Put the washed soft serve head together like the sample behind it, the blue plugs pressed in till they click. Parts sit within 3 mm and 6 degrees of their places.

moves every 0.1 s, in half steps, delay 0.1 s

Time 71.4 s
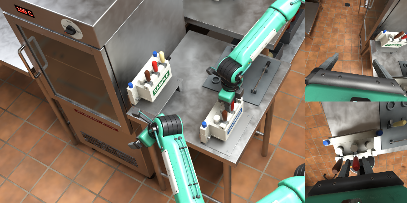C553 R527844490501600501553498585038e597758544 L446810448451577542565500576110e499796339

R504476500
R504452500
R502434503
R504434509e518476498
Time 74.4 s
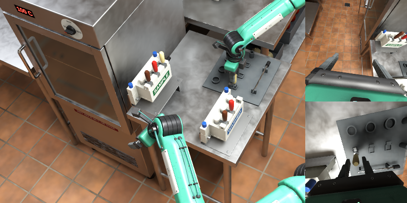C553 R537870546500600500550500587038e619777573 L446810448451577542565500576110e499796339

R503512501
hold
hold
R503498501498500501462
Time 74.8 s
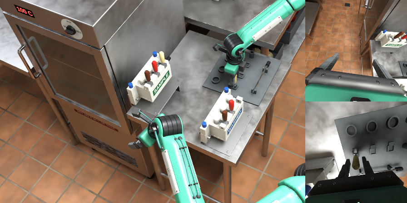C553 R537873546500600501550500587038e618779573 L447810448451577542565500576110e499796339

hold
hold
hold
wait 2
R502478499
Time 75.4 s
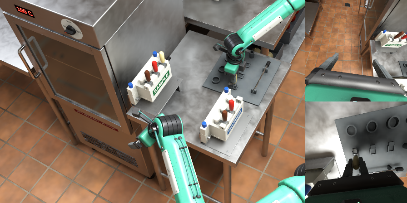C553 R537873546500600500550500587020e618779573 L447810448451577542565500576110e499796339

R502452496498500501500
R502424489495502503500
R505406478490502507500e528462499
R506402458488502508500e527462497
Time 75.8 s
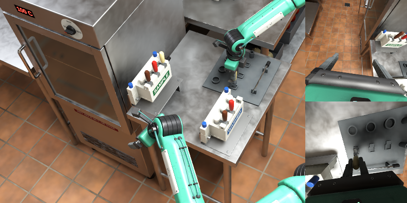C553 R536864545499600498551502586020e621776573 L446810448451577542565500576110e499796339

R507406441488502508500e520466494
R506420425489502505500e508470490
R508430414489500505500e500470486
R509442404489500505500e495470482
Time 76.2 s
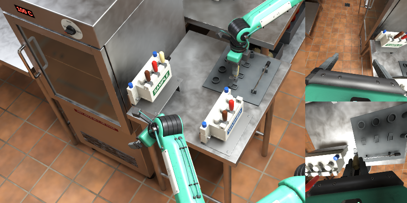C553 R537846534493599491551512585020e626768572 L447809448451577542565500576110e499796339

R511448400490502507500
R512456404490502507500
R512464411490502507500
R509484430489500505500
